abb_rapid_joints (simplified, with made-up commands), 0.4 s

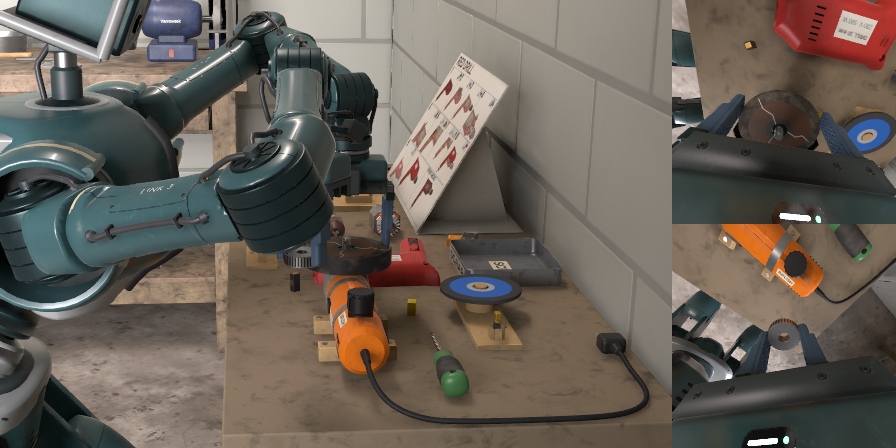R joints 108 36 -78 122 -66 101 -145, 317 -101 967, 1 0 -100, 82 -57 1, 40. L joints 122 46 -112 120 111 -82 -19, 375 169 899, -1 1 -100, 100 6 -1, 104. Torso joints 252. Base. Camera 337 -1363 1367, 2 96 -28, 100 -1 1
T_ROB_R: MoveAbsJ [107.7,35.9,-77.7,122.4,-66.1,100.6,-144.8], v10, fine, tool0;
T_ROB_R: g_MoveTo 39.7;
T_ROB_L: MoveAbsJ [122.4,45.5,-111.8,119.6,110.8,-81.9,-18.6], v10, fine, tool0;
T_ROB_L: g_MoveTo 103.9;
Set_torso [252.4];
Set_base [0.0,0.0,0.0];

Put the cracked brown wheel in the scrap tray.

T_ROB_R: g_MoveTo 0.3;
T_ROB_L: MoveAbsJ [124.6,46.0,-109.6,117.3,113.8,-85.3,-18.9], v80, fine, tool0;
T_ROB_L: g_MoveTo 94.0;
